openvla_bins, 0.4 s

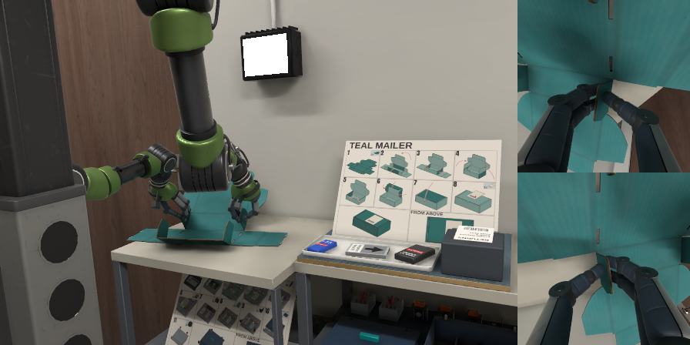R -51 142 1408, -11 77 64, -97 -22 10, 0, tips 0 -6 145, 12 8 147, -12 8 146. L -254 144 1468, 46 75 47, -86 24 45, 0, tips 0 6 144, 12 -9 146, -12 -8 147. Base. Camera 418, -6 -99 -16

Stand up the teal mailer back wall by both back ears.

129 132 106 139 149 129 0 128 127 129 128 128 128 128 128 128 142 130 117 145 162 127 0 128 128 128 128 128 128 128 128 128 128 128 128
